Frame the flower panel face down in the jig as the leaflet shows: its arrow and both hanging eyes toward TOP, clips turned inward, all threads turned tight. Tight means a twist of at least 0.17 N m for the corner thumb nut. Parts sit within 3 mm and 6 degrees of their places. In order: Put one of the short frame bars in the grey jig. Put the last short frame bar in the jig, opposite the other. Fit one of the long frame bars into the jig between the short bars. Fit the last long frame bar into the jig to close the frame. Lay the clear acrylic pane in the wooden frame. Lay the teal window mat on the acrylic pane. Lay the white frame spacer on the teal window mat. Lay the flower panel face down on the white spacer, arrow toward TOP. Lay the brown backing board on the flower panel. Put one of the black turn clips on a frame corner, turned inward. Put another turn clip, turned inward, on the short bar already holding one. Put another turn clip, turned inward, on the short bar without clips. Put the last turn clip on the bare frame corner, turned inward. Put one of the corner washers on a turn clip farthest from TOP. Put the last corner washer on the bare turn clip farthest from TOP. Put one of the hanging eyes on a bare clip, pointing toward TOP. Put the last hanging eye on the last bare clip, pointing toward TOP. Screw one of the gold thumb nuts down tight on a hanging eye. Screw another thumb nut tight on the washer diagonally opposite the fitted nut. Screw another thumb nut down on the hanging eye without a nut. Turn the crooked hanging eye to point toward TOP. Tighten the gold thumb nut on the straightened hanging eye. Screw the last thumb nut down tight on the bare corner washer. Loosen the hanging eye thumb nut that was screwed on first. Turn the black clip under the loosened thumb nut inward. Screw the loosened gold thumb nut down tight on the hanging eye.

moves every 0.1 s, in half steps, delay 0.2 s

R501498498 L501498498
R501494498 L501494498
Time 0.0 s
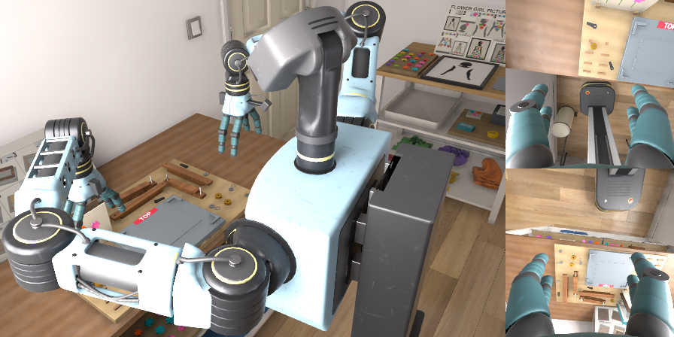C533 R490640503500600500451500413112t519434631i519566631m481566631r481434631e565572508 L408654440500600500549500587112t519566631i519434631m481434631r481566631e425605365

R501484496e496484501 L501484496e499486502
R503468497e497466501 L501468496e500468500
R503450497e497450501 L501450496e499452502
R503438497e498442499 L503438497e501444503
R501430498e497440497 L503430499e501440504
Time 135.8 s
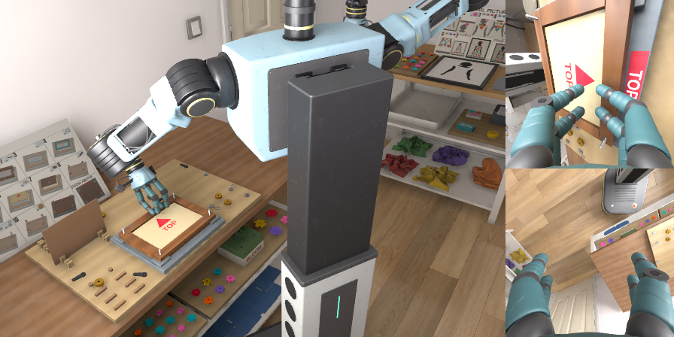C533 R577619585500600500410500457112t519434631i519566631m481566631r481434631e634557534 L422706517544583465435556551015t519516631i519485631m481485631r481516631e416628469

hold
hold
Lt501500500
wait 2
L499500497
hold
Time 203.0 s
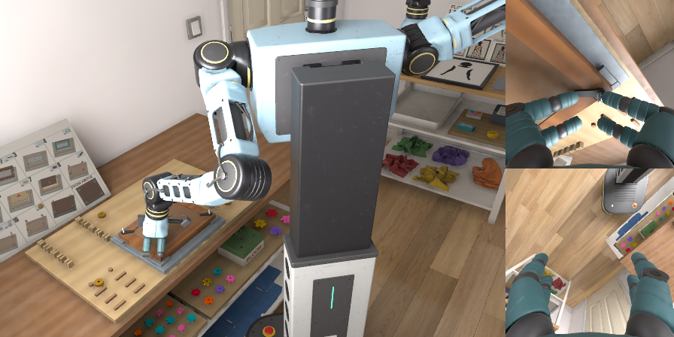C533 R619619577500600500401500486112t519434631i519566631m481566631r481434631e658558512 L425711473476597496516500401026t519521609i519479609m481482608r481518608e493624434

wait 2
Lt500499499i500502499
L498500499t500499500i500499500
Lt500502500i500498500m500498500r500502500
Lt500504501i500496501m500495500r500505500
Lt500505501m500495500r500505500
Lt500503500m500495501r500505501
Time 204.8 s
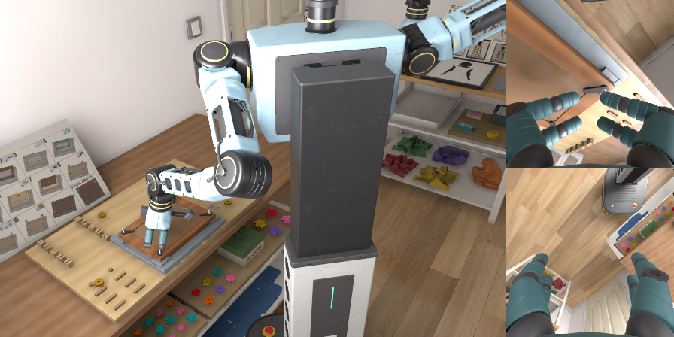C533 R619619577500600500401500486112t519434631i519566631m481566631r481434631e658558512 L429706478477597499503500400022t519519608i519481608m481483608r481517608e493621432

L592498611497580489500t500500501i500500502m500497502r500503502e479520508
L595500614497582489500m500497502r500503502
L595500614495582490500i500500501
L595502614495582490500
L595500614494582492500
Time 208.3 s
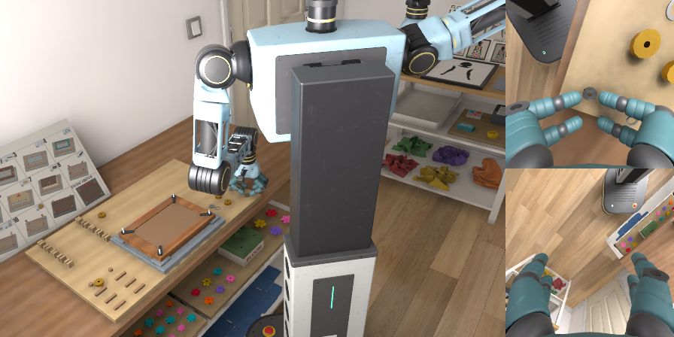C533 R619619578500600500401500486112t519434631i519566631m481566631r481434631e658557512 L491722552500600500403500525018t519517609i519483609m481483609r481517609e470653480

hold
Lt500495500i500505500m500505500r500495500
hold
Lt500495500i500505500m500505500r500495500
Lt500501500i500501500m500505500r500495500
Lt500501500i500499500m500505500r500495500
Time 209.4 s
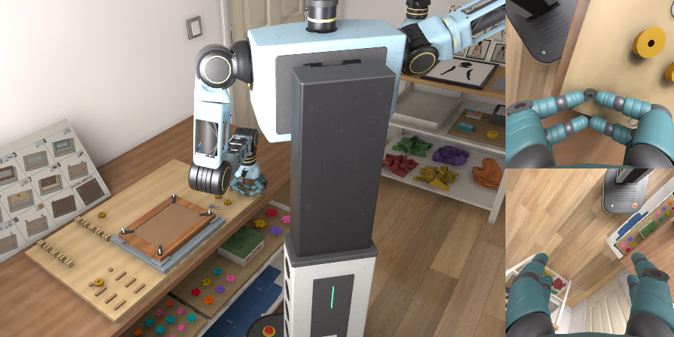C533 R619619578500600500401500486112t519434631i519566631m481566631r481434631e658557512 L491722552500600500403500525012t519514609i519486609m481491611r481506609e470653480

hold
Li500504498m500505496
hold
hold
L497496497t500497499i500504498m500506495r500497498
L497492497i500505498m500507495
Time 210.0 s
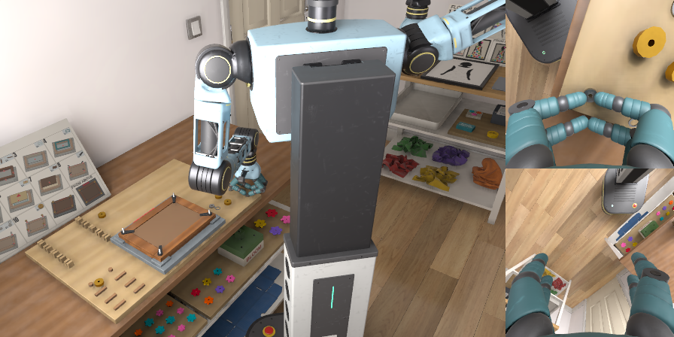C533 R619619578500600500401500486112t519434631i519566631m481566631r481434631e658557512 L491723552500600500403500525008t519512608i519489607m481491610r481505607e470653480

L497480497t500496498i500505497m500508494r500496498
L497466497t500498499i500504498m500505497r500498499
L497452497t500499500i500502499m500503499r500500501
L494442494m500503498r500499500
L486440485t500498499i500503498m500504497
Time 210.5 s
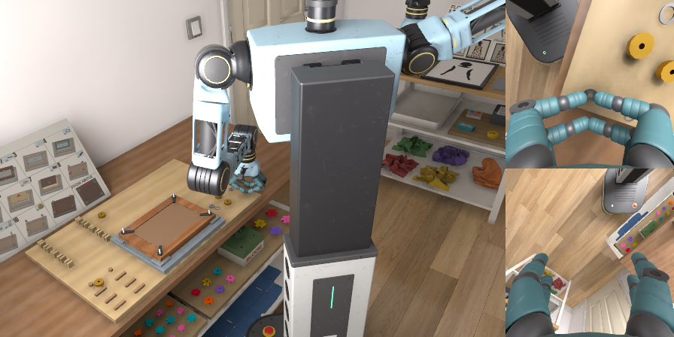C533 R619619578500600500401500486112t519434631i519566631m481566631r481434631e658557512 L491719551500600500403500525007t519512608i519489608m481493609r481505607e469653479

L477444473t500497498i500504498m500505496r500497498
L465454459r500496498
L454466447t500496498i500505497m500506496
L444480435i500506496m500506495r500495497e468472432
L436490426e465464423
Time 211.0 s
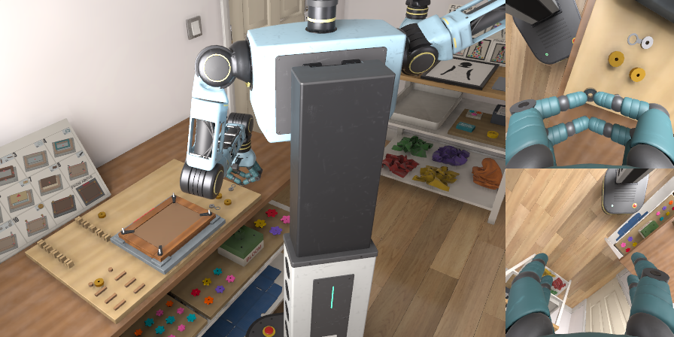C533 R619619578500600500401500486112t519434631i519566631m481566631r481434631e658557512 L487707547500600500403500525006t519512608i519489608m481493609r481505607e465651474

L430496420t500496497i500507496m500507495r500495497e462454418
L430500418e462448418
L433502423
L439504429
L450504441t500496498i500506496m500506496r500496498
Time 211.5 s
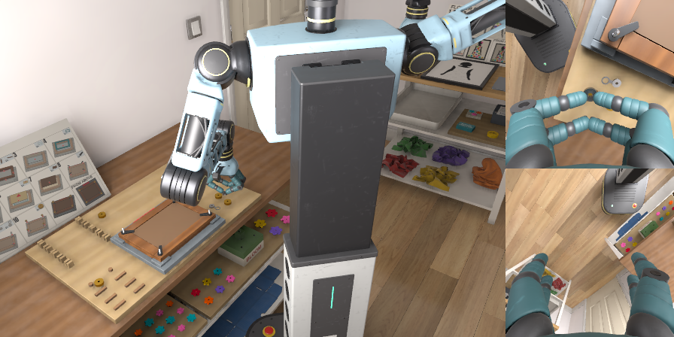C533 R619619577500600500401500486112t519434631i519566631m481566631r481434631e658558512 L473705530500600500403500525006t519512608i519489609m481493609r481505607e457643458

L461504453t500498499i500504497m500504497r500498499
L473504468m500503498r500499500
L482504479
Li500503497
hold
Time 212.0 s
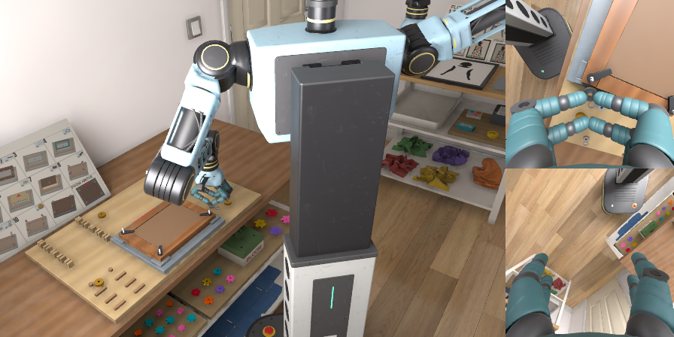C533 R619619577500600500401500486112t519434631i519566631m481566631r481434631e658558512 L464706519500600500403500525006t519512608i519489609m481493609r481505608e452633446

hold
hold
hold
L500502500
hold
hold
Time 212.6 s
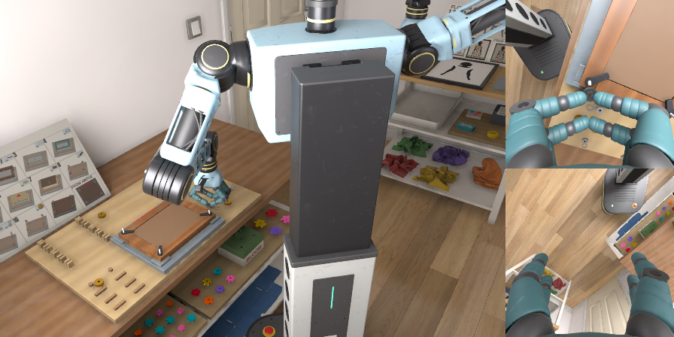C533 R619619577500600500401500486112t519434631i519566631m481566631r481434631e658558512 L463706519500600500403500525006t519512608i519489608m481493609r481505608e452632446

hold
hold
L499500497t500499500m500503498
L498502493i500503499
L499504491r500499500
L497506491i500502499
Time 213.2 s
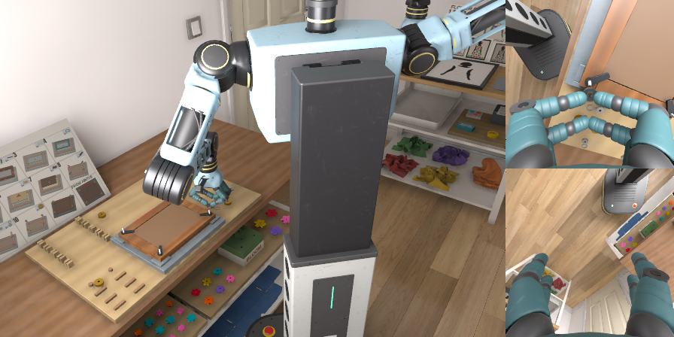C533 R619619577500600500401500486112t519434631i519566631m481566631r481434631e658558512 L463706519500600500403500525006t519512609i519489608m481493610r481505608e452632446

L497508491
L498510493
L499512497
L500512500
L500512500
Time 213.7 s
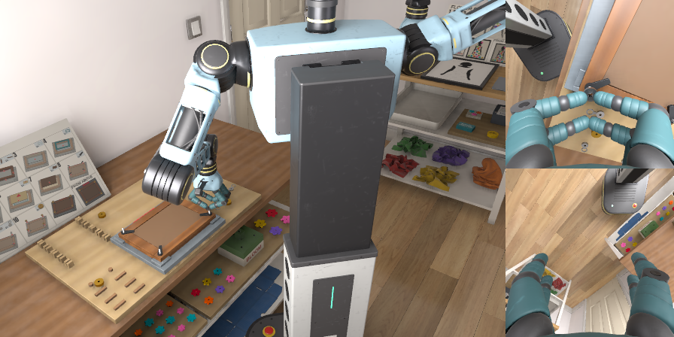C533 R619619577500600500401500486112t519434631i519566631m481566631r481434631e658558512 L463708517500600500403500525006t519512609i519489608m481493610r481505608e452631445

L499512497
L499512497
L498512499
L500512500
L500510500
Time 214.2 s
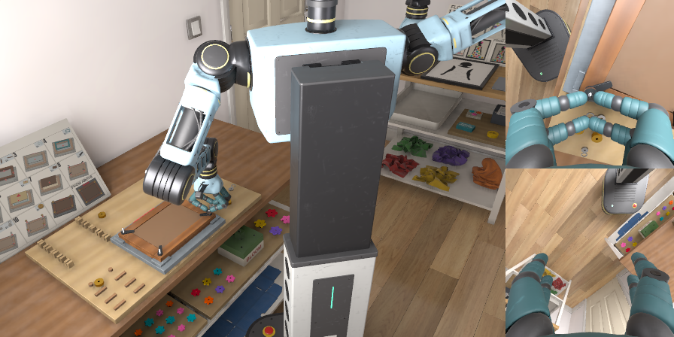C533 R619619577500600500401500486112t519434631i519566631m481566631r481434631e658558512 L463711517500600500403500525006t519512609i519489608m481493610r481505608e452632445

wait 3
Li500501499m500502498
L498500499t500499500i500501500m500501500r500499500
Lt500502500i500498500m500498500r500502500
Lt500504500i500496500m500496500r500504500
Lt500505500i500495500m500496499r500505500
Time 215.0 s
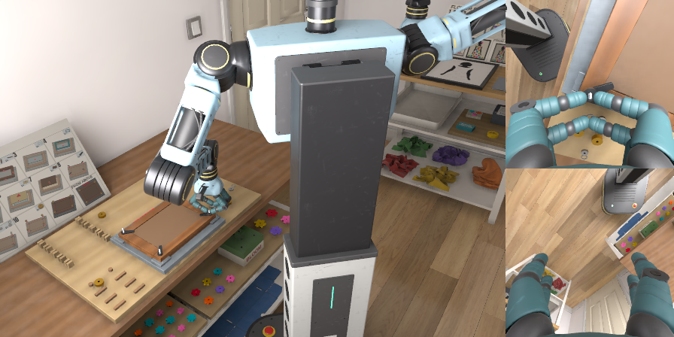C533 R619619577500600500401500486112t519434631i519566631m481566631r481434631e658558512 L463712517500600500403500525006t519512609i519489609m481493610r481506608e453632446

Lt500502500i500498500m500493499r500507500
Li500499500m500495499
L501498498t500501500i500498500m500495499r500506500
L501492498m500497500r500505501
L500484500r500503501e506498496
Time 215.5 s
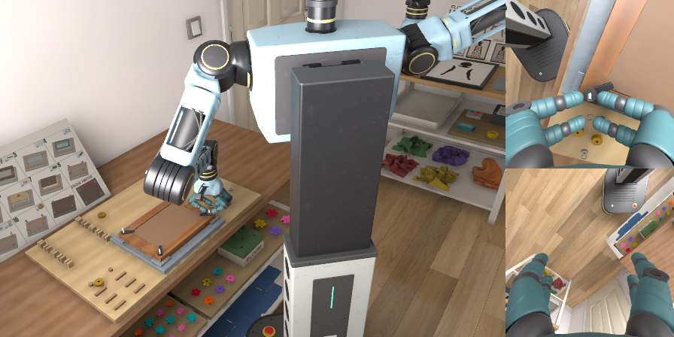C533 R619619577500600500401500486112t519434631i519566631m481566631r481434631e658558512 L463712517500600500403500525014t519516609i519485609m481486609r481512608e453632446

L496472511500494500500
L492464529500488500500
L487466563500476500500
L481474595500466500500
L475486627500458500500e518578609
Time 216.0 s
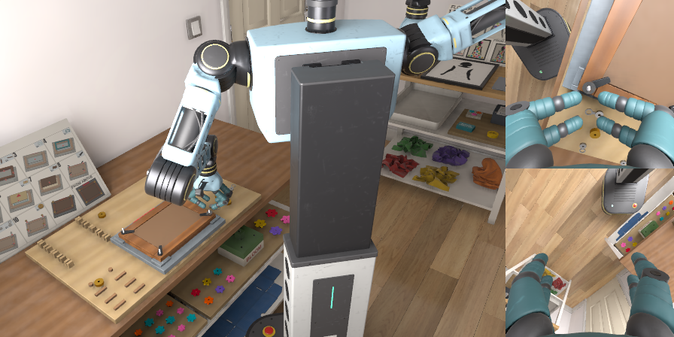C533 R619619577500600500401500486112t519434631i519566631m481566631r481434631e658557512 L462708519500600500402500522017t519517609i519483609m481483609r481517609e453633446

L473494645500454500500e522578632
L472498653500452500500e525566647
L472498653502450501500e521550652
L470496654502450501500e523532653
L471498651502450501500
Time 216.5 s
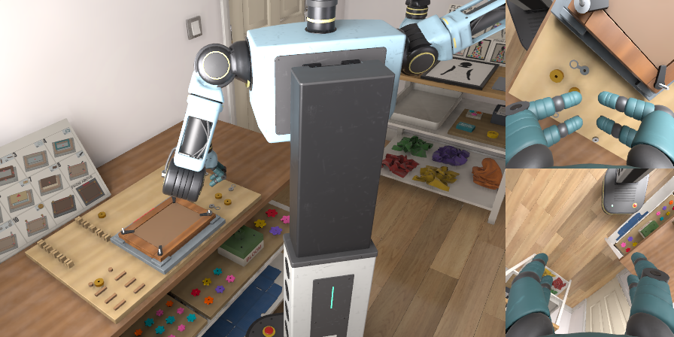C533 R619619578500600500401500486112t519434631i519566631m481566631r481434631e658557512 L457705545500600499400500492017t519517609i519483609m481483609r481517609e456648469

L472506640502454501500
L477518625502458501500
L482536593503470503500
L489548559503480503500
L493550527503490503500
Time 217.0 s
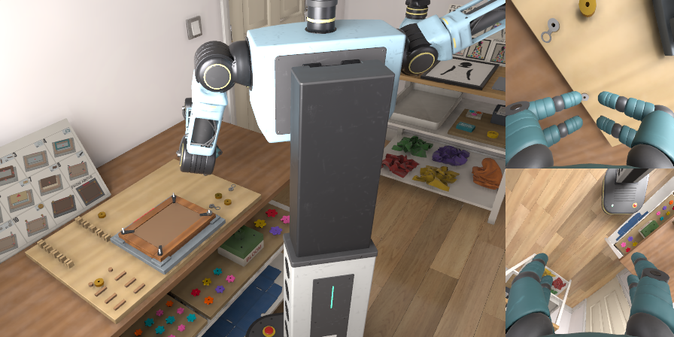C533 R619619578500600500401500486112t519434631i519566631m481566631r481434631e658557512 L451706578501600499410500457017t519517609i519483609m481483609r481517609e460651502

L495540509
L496526499
hold
hold
hold
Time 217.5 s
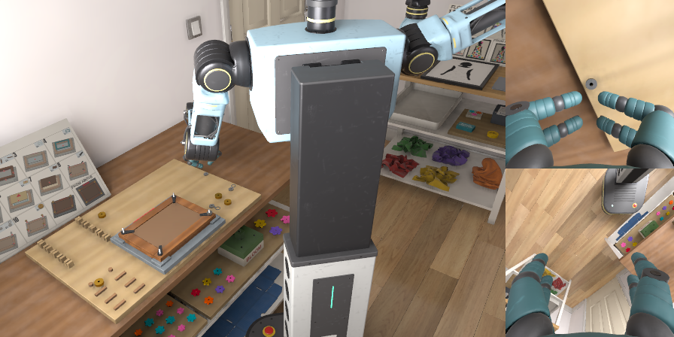C533 R619619578500600500401500486112t519434631i519566631m481566631r481434631e658557512 L450715586500600499414499449017t519517609i519483609m481483609r481517609e462649512

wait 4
L497498497
hold
hold
hold
L499506497
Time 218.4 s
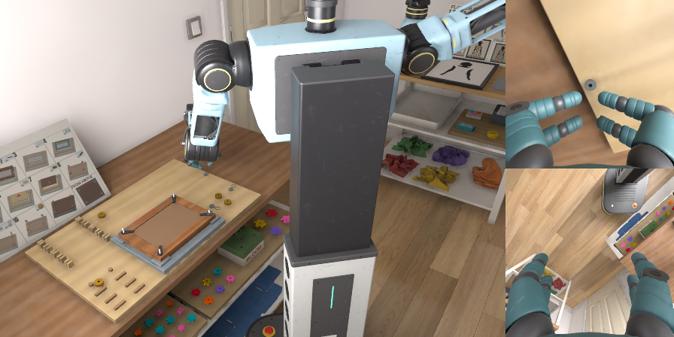C533 R619619578500600500401500486112t519434631i519566631m481566631r481434631e658557512 L449715586499600500414499449017t519517609i519483609m481483609r481517609e462649511

L499514497
L499524497
L499530496
L499530496
L501524496
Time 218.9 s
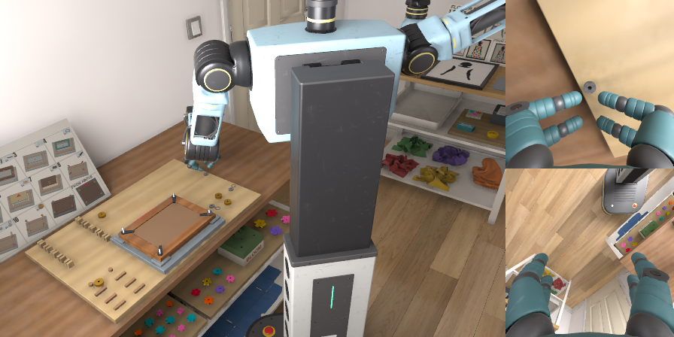C533 R619619578500600500401500486112t519434631i519566631m481566631r481434631e658557512 L449718586499600500414499449017t519517609i519483609m481483609r481517609e462649511

L501516498
L501508498
hold
hold
Lt500495500i500505500m500505500r500495500
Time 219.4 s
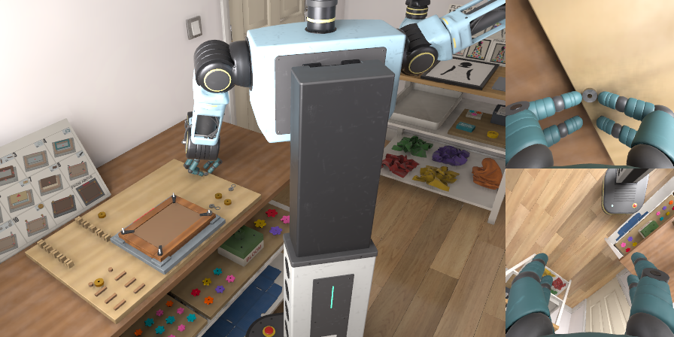C533 R619619578500600500401500486112t519434631i519566631m481566631r481434631e658557512 L449723585499600500414499449017t519517609i519483609m481483609r481517609e462648512

hold
Lt500495500m500505500r500495500
Lt500501500i500499500m500505500r500495500
Lt500501500i500499500m500505500r500495500
Lm500505500r500495500
Lm500505500r500495500
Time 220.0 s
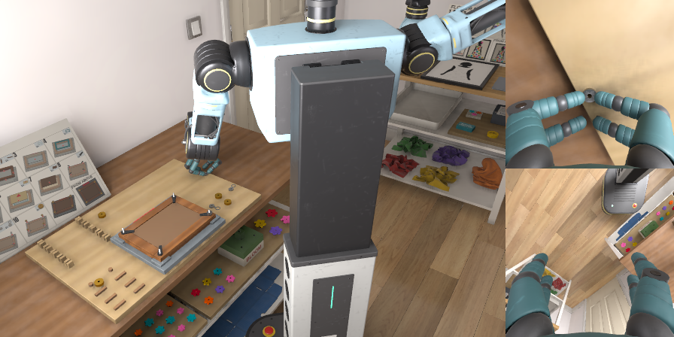C533 R619619578500600500401500486112t519434631i519566631m481566631r481434631e658557512 L449722585499600500414499449010t519513609i519486609m481489609r481511609e462649512

Lt500499499i500501499m500501499r500499499
Lt500497498i500504498m500502497r500498497
Lm500502497
Li500504498
Lm500502499r500498499
hold
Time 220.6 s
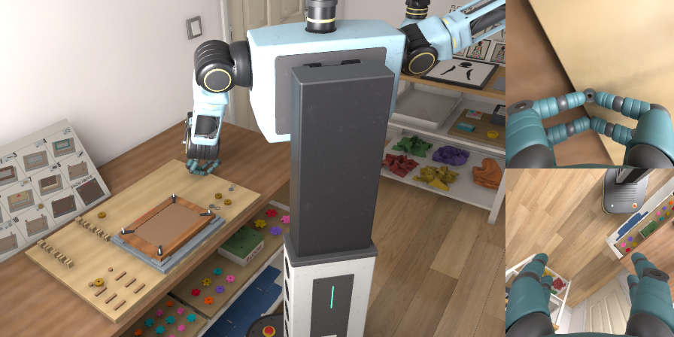C533 R619619578500600500401500486112t519434631i519566631m481566631r481434631e658557512 L449722585499600500414499449008t519512607i519488608m481493608r481507608e462649512

hold
L498496499t500497499i500505498m500504497r500496497
L498490499501498498500m500505497r500495497
L499478497501496498500t500496498i500506497m500505496
L499464496500494500500m500505496
L498448493500490500500t500496498m500506497r500495497
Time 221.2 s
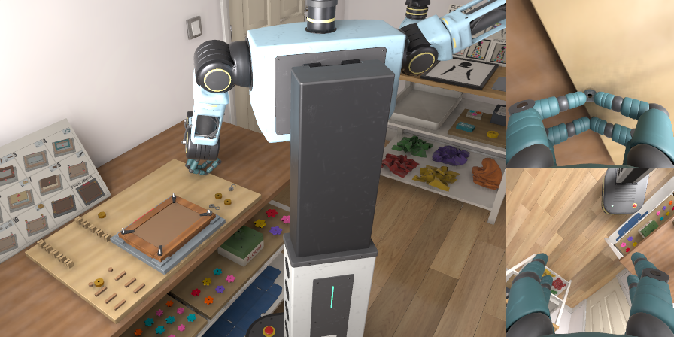C533 R619619578500600500401500486112t519434631i519566631m481566631r481434631e658558512 L449721585500600500414500448006t519511608i519489608m481494608r481506607e462649512

L496440488500486500500i500506496
L494438475500482500500
L490444461500478500500r500494496
L486456441500476500500e507514448
L481470424498476499500
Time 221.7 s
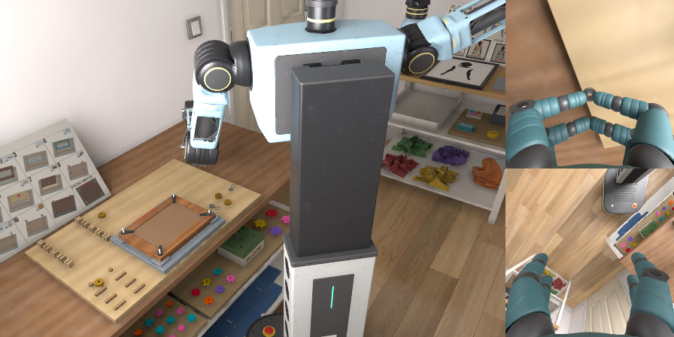C533 R619619578500600500401500486112t519434631i519566631m481566631r481434631e658557512 L449710583500600500420500441006t519511608i519488608m481495608r481506608e462650508

L477484406498476499500
L474492394498476499500
L474498388498474499500
L474500388498474499500
L474502388498476499500
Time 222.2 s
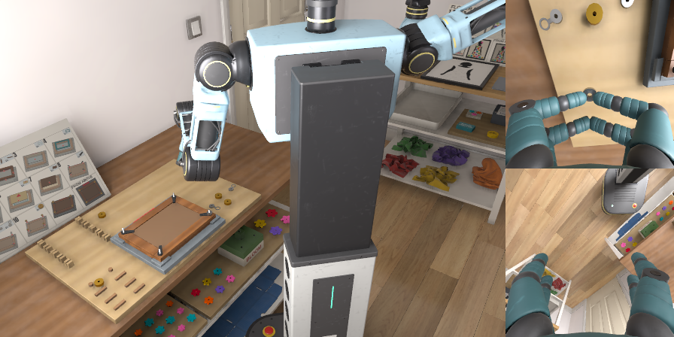C533 R619619578500600500401500486112t519434631i519566631m481566631r481434631e658557512 L445705565500600501431500427006t519511608i519488608m481495608r481506608e463653493

L472502387498476499500e524490409
L472502387497476501500e530486411
L475500386497476501500e533480414
L475500386499476502500e534476416
L475500386500476500500
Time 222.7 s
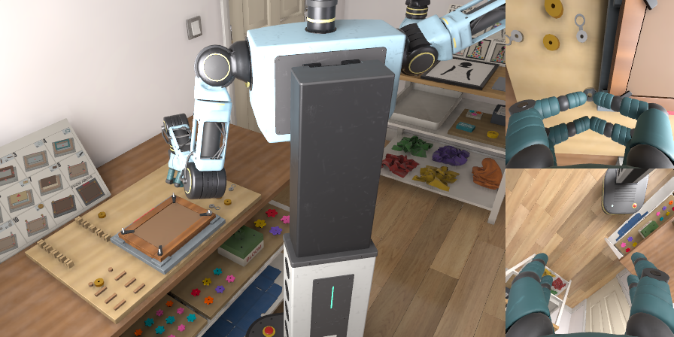C533 R619619578500600500401500486112t519434631i519566631m481566631r481434631e658558512 L439705541500600500446500416006t519511608i519488608m481495608r481506608e467651472

L474502388498474499500
L474500388498474499500
L474500388498476499500
L474500388500476500500
L473500390499476502500
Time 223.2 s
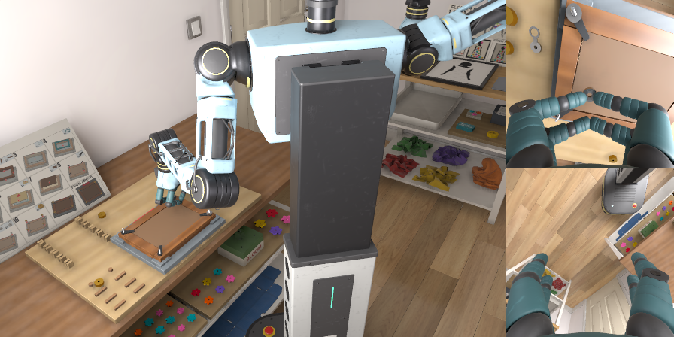C533 R619619577500600500401500486112t519434631i519566631m481566631r481434631e658558512 L434705516500600500463500407006t519511608i519488608m481495608r481506608e475645454

L474502388497476501500
L474502388497476501500e539464465
L473502390498476499500
L475502397500476500500
L477502404500478500500
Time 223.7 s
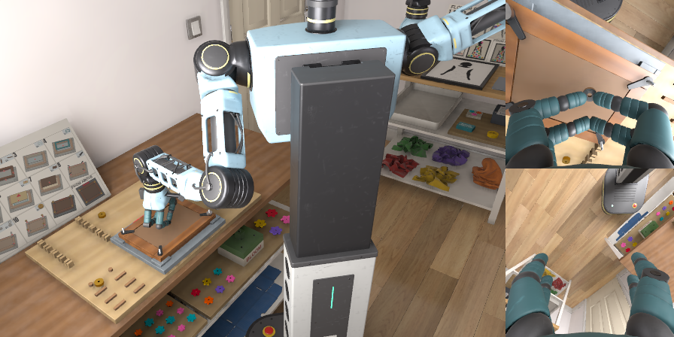C533 R619619577500600500401500486112t519434631i519566631m481566631r481434631e658558512 L429705492500600500481500402006t519511608i519488608m481495608r481506608e483636443

L481504418499482502500
L484504436499486502500
L489506456
L494506475498494499500
L496504486
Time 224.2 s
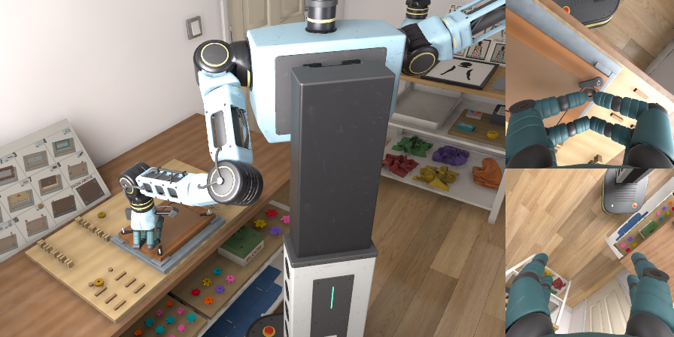C533 R619619577500600500401500486112t519434631i519566631m481566631r481434631e658557512 L424705474500600501495501400006t519511608i519488608m481495608r481506608e488630438

hold
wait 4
L499500502
hold
hold
L500502500
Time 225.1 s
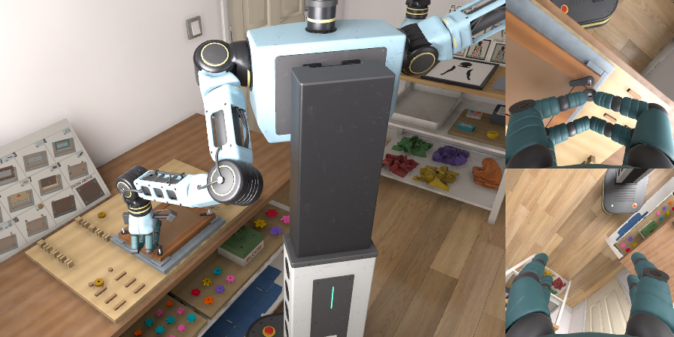C533 R619619577500600500401500486112t519434631i519566631m481566631r481434631e658557512 L424706471500600500497500400006t519511608i519488608m481495608r481506608e489630437

hold
hold
L500500500
Li500506497r500495497
L503502499i500505497m500504497
L506504500t500497498r500496497
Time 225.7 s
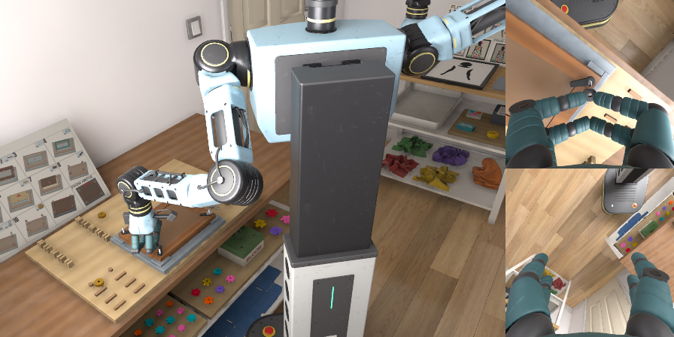C533 R619619577500600500401500486112t519434631i519566631m481566631r481434631e658557512 L424706472500600500497500400006t519511608i519488608m481495608r481506608e489630438

L509506499r500496498
L509508499i500504497m500503498
L507508498t500498499
L504510499
L502512501r500497498
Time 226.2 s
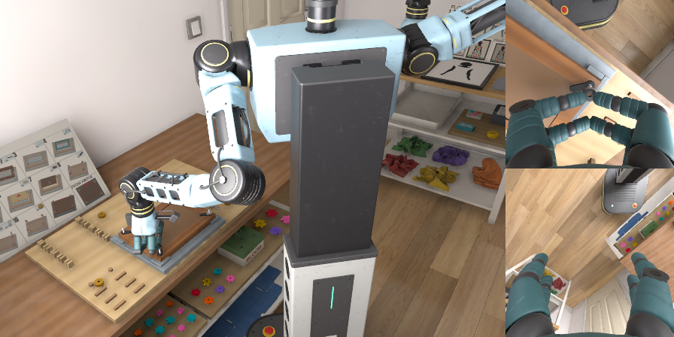C533 R619619577500600500401500486112t519434631i519566631m481566631r481434631e658557512 L426707471500600500497500400006t519511608i519488609m481494608r481506608e490630438

L500514500
L498514499
L498512499
L498512499
L500512500
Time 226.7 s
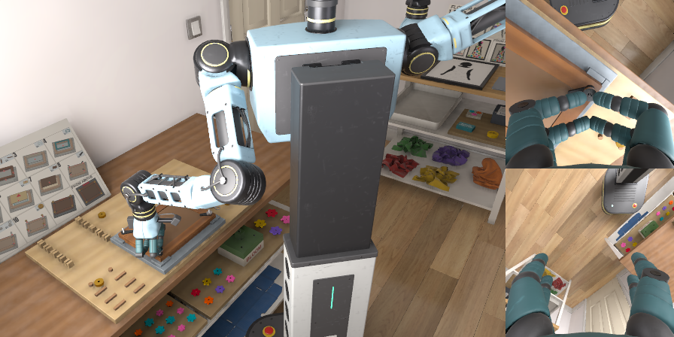C533 R619619577500600500401500486112t519434631i519566631m481566631r481434631e658557512 L426710471500600500497500400006t519511608i519488609m481494609r481506608e490630438

L500512500
hold
hold
L498502499
Li500504498
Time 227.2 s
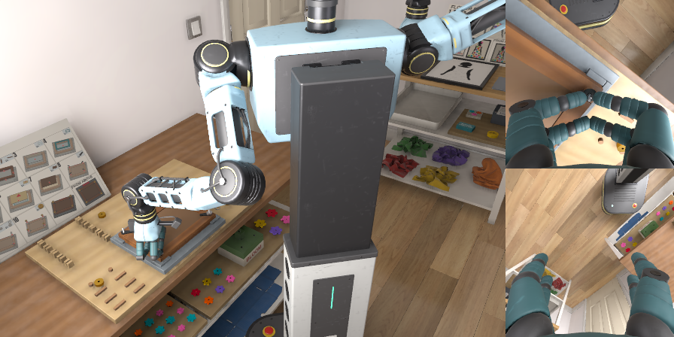C533 R619619577500600500401500486112t519434631i519566631m481566631r481434631e658557512 L426712471500600500497500400006t519511608i519488608m481494609r481506608e490631439

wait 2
Lt500499499i500502499m500502499r500498499
L498500499t500500499i500500499m500501500r500501500
Lt500502500i500498500m500498500r500502500
Lt500505500i500495500m500496499r500504499
Lt500503501i500496501m500492500r500507500
Li500498500m500493500
L500500500
L500498500t500502500i500498500m500495500r500504500
L500494500r500503500
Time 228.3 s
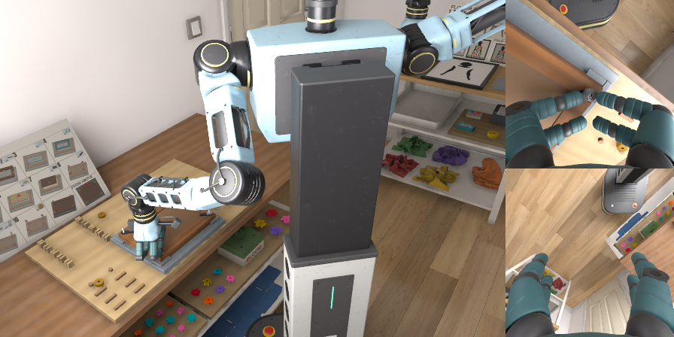C533 R619619577500600500401500486112t519434631i519566631m481566631r481434631e658557512 L426712471500600500497500400014t519515609i519485609m481488609r481513609e490631439

L499486502t500502500
L505474510500508500500m500499500e508494496
L512466521500520500500
L527466547500540500500
L544474571501558498500
